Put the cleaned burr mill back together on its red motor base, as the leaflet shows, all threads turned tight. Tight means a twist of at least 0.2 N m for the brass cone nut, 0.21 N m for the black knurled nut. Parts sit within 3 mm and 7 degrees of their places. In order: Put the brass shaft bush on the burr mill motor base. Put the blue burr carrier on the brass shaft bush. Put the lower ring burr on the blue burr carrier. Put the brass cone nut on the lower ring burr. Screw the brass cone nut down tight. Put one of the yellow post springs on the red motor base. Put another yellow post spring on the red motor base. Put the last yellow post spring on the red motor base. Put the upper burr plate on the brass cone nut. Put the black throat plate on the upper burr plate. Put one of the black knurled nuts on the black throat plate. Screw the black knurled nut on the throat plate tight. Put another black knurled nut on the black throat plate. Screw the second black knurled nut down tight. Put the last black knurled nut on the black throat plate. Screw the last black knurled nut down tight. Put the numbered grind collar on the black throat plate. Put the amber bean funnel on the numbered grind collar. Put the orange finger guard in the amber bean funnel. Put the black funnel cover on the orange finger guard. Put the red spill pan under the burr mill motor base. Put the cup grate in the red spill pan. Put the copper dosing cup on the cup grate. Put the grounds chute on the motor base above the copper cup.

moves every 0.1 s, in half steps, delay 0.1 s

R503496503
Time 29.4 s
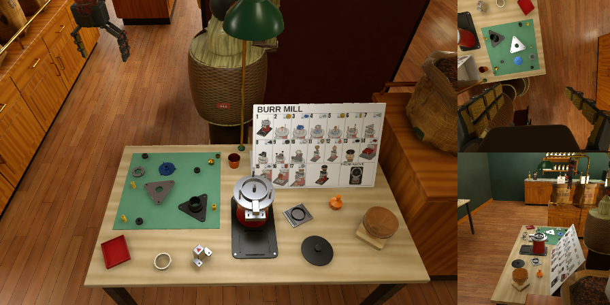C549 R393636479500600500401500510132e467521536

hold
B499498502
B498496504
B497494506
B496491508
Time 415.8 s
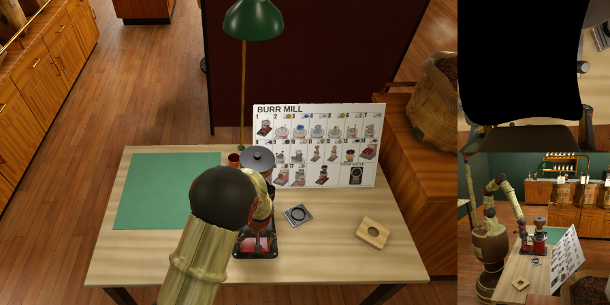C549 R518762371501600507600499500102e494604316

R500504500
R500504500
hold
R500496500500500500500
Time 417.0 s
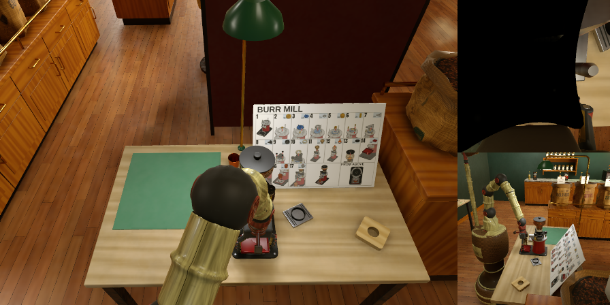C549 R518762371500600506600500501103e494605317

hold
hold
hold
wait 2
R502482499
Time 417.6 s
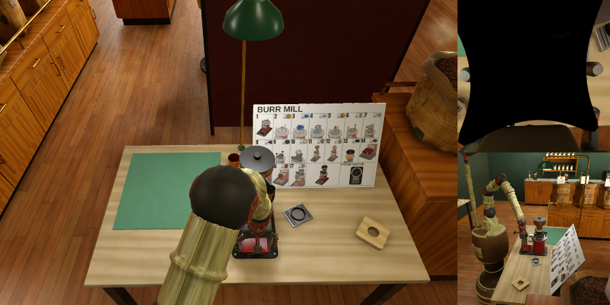C549 R518763371501600506600498501113e494605317

R504466499
R516456497501498502500
R531460493501496502464
R559472493503490500500
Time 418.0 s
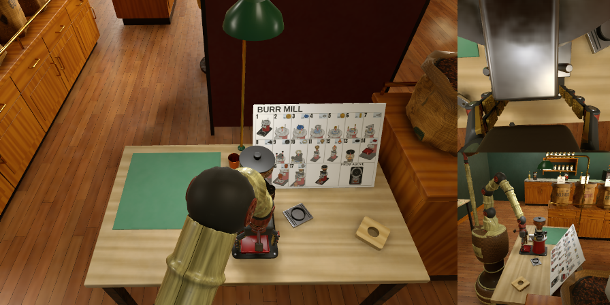C549 R519757371501600507600499502113e493602313

R580484497503486500500
R595494505503484500500
R601496516504482499500
R599496533506478501500
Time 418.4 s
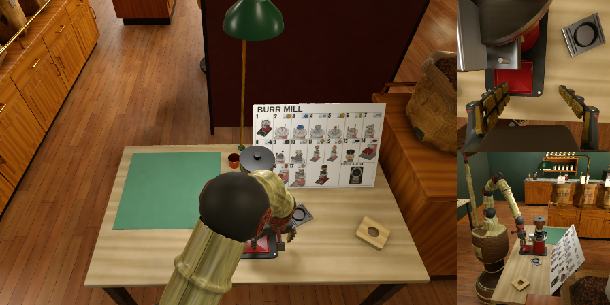C549 R535753371499600509599500511110e500602311

R589496549506478501500
R576496567506478501500
R562496579504478499500
R547496583506482498500
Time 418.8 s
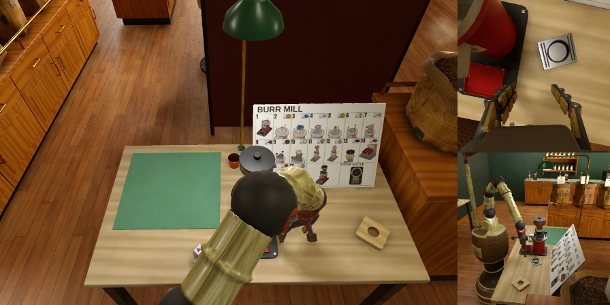C549 R552753379496599512597501525081e511609317

R532496577506484501500
R519496567506488501500
R511496555504490499500
R506496539
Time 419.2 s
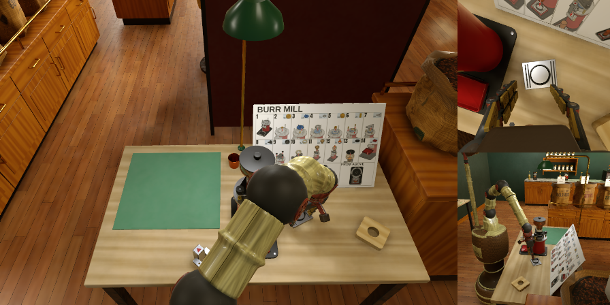C549 R562753396493599514592501538077e517616326

R504494527503496500500
R500496516
R499498508
R500498503502500499500
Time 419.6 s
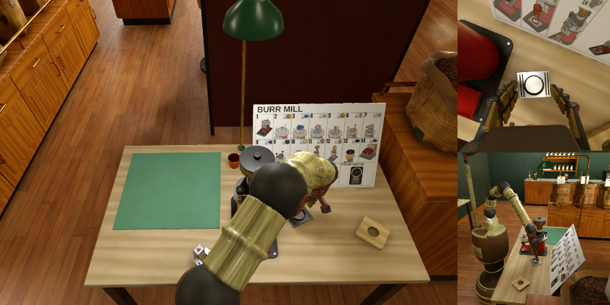C549 R563753404493599515591500542077e518619329

hold
hold
hold
R497504497500496500500
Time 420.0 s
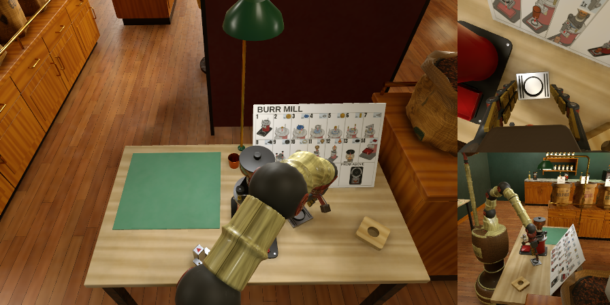C549 R563753405493599516591500542077e518619330

R497512497500494500500
R499522496
R500526497
R499524498
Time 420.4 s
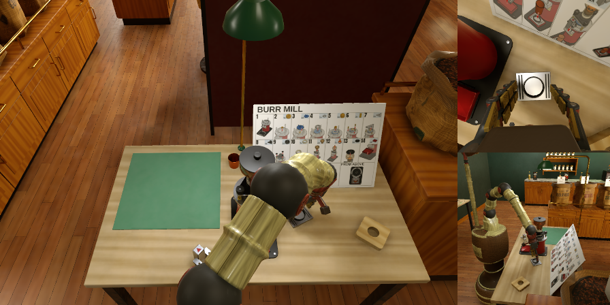C549 R563757405492599515590500545077e519620330

R499518498
R499510498
R499504498
hold
